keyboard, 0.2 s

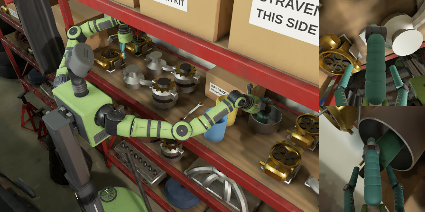R 473 1003 1034, 75 59 29, -55 81 -21, 76. L -240 963 1526, 0 100 0, 71 0 -70, 102. Camera 1120, -3 68 73, 100 5 0

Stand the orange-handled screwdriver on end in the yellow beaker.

-
